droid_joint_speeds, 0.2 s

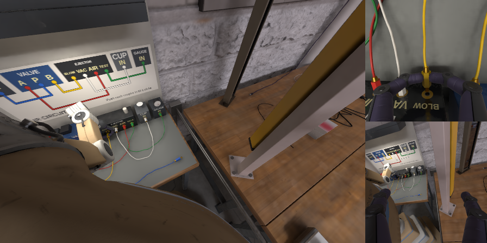R joints 80 117 -38 143 -26 47 -136, 241 -254 544, 45 78 -44, 76 -59 -27, 126, tips 0 -74 146, 0 74 147. L joints 13 17 61 78 11 -100 -110, 228 616 36, 8 -7 -99, -80 59 -10, 8, tips 0 13 130, 0 -12 131. Torso joints 647. Base. Head 27 51. Camera 80 35 671, 56 29 -78, 45 -89 0

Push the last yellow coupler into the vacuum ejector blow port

[0.00, 0.00, 0.00, 0.00, 0.00, 0.00, 0.00, 0.00, 0.000, 0.000, 0.000, 0.000, 0.000, 0.000, 0.09, 0.12, -0.02, -0.23, -0.02, 0.08, 0.02, 1.00, 0.000, 0.000, 0.000, 0.000, 0.000, 0.000, 0.000, 0.000, 0.000, 0.00, 0.00, 0.00]
